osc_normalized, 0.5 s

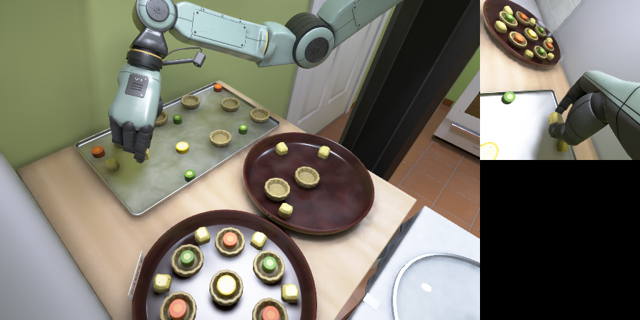R 768 -260 81, 14 -12 -98, 76 64 3, 10, tips 19 34 149, 21 74 151, 8 53 81, -14 50 72. Base. Camera 969 167 511, -54 -44 -71, -68 73 7

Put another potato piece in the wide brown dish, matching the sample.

[-0.399, 0.443, 0.062, 0.000, 0.005, -0.081, 1.00, 0.000, 0.000, 0.000, 0.000, 0.000, 0.000, 0.000, 0.000, 0.000, 0.000, 0.000, 0.000, 0.000, 0.000, 0.000]
